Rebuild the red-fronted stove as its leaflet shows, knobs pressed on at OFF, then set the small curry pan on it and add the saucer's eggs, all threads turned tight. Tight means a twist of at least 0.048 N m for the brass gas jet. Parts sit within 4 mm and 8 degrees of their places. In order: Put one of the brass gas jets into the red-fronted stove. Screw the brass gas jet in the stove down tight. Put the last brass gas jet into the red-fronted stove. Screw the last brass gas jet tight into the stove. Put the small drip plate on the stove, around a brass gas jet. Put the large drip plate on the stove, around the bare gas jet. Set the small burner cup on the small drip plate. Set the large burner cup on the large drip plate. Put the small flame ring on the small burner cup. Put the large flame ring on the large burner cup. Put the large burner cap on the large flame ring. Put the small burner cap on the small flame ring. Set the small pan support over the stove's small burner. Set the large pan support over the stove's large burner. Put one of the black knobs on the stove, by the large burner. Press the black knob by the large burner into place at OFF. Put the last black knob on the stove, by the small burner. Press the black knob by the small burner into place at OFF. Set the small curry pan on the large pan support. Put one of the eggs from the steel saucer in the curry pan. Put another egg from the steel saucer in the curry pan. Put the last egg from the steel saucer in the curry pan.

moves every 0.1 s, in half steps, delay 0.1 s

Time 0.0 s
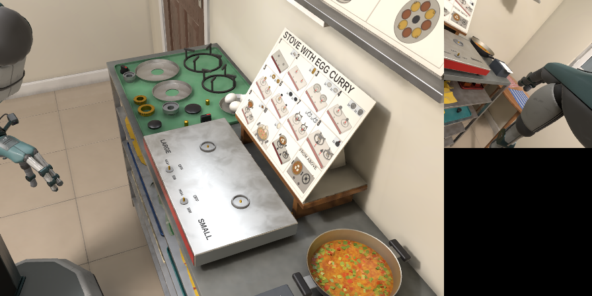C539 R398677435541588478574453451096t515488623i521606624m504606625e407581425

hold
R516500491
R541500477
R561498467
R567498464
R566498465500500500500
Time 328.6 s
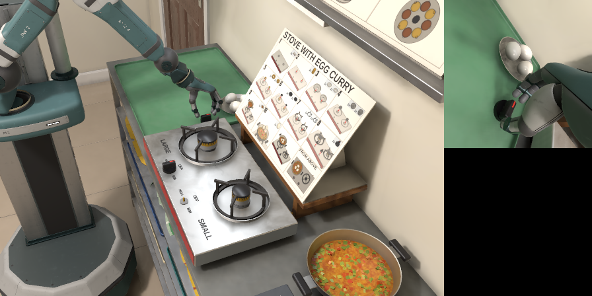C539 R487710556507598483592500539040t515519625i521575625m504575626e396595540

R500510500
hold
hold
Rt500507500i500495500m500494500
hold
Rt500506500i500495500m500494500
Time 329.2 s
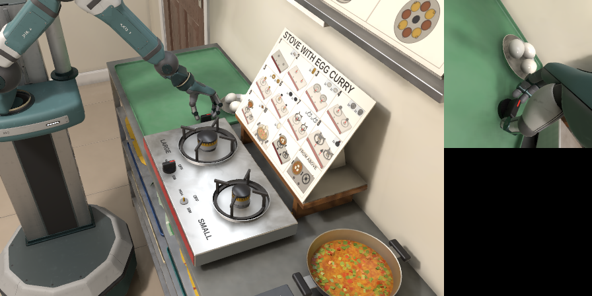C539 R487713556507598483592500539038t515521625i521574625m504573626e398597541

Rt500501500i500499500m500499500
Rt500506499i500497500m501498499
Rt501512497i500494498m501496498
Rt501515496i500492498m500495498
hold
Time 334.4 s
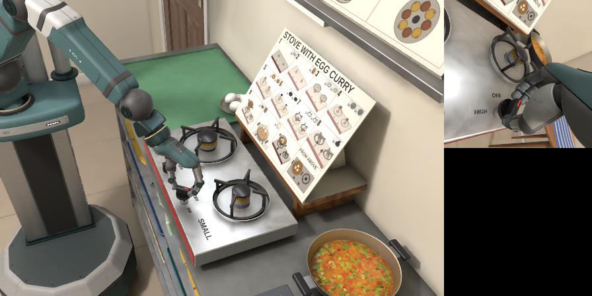C539 R477692447494598483595500468030t515525624i521570625m504570625e387594502

R500510500
R500512500t501514497
R500512500
R500512500
R500512500
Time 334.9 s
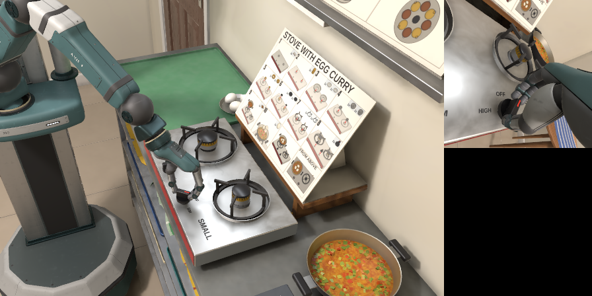C539 R477695447494598483595500468030t515525624i521570625m504570625e388595501

hold
R500504500
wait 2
Rt501513497
Rt501506499i500496499m500497499
Rt500499500i500501500m500501500
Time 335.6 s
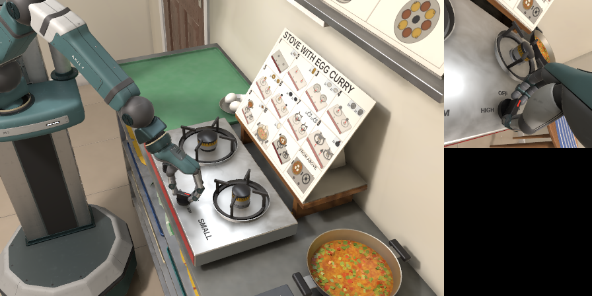C539 R478696447494598483595500468030t515525624i521570625m504570625e389596501

Rt500498500i500503500m500503500
Rt500496500i500504500m500504500
hold
Rt500497500i500501500
hold
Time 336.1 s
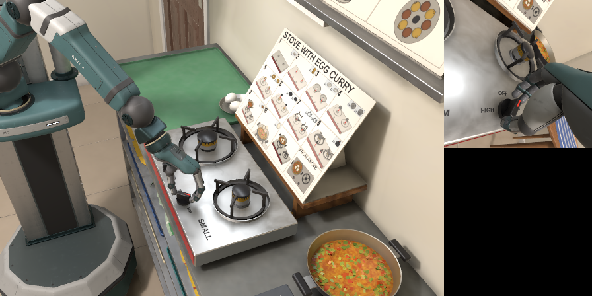C539 R478696447494598483595500468039t515520625i522574625m504574626e389596501

hold
R499498499504508496500
R499494499510518491500
R499494499515526487500
R500496500516528485500
R501498501516528485500
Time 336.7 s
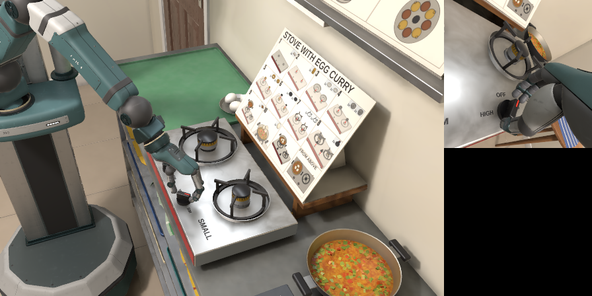C539 R478696447497599488592498460040t515519625i522574625m504575626e388596501

R503498500518528484500
R503498497518528484500
R503500495517528483500
R503502495518528484500
R505502493518528484500
